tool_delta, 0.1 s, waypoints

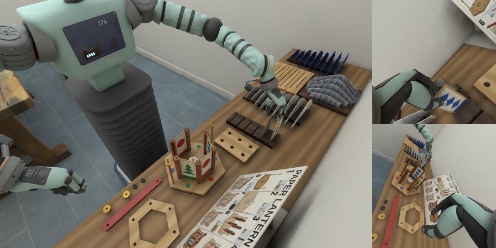R -289 398 172, 0 100 0, 100 0 8, 16, tips 13 20 104, 13 60 105, 5 36 62. L 310 544 528, -1 100 1, -72 -1 70, 13, tips 12 -26 105, 18 -52 106, 3 -52 105. Base. Camera 689, -5 74 67, 100 7 0

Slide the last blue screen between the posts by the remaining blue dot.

R500500500500500501500t500499500i500500500m500500499 L499500508501500500498t500497500i500502500m500501500 B500500500
